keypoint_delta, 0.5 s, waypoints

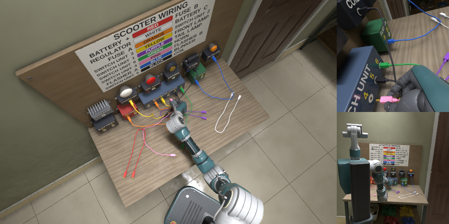R 23 1073 448, -49 62 61, 86 27 43, 0, tips 15 36 125, 17 58 127, 7 45 62, -10 43 55, -22 42 50. Base. Camera 1127, 0 94 34, 100 0 0

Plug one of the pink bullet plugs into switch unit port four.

R488501505512501510513501507t502515495i502484494r500500500l501499501 B500500500
